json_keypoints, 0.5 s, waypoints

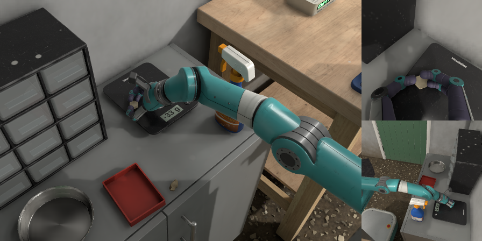R 168 -717 25, 29 -71 -65, -81 -54 23, 11, tips 0 -16 108, 10 4 107, -10 14 109. Camera 533 -152 764, -44 -45 -77, -73 68 2
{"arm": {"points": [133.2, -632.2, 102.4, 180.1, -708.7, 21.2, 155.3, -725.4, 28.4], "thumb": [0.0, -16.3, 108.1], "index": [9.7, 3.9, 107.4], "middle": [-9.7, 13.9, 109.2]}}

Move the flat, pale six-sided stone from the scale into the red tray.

{"arm": {"points": [142.8, -618.5, 127.5, 189.0, -691.8, 43.9, 173.9, -704.0, 48.5], "thumb": [0.0, -11.0, 105.9], "index": [9.7, 2.4, 106.8], "middle": [-9.7, 6.7, 107.0]}}
